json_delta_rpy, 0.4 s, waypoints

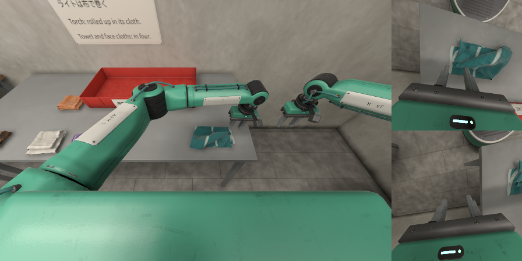R 503 -425 138, -1 1 -100, 0 100 1, 48. L 513 -199 104, 0 11 -99, -4 99 11, 36. Base. Head 0 55. Camera 127 -4 627, 57 0 -82, 0 -100 0

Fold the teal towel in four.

{"right": {"position": {"x": 0.1, "y": 0.0, "z": -0.1}}, "left": {"position": {"x": -54.2, "y": 5.9, "z": -45.8}, "rotation": {"roll": -5.6, "pitch": -0.5, "yaw": -1.7}}, "base": {"forward": 0.0, "left": -0.1, "turn_left": 0.0}}
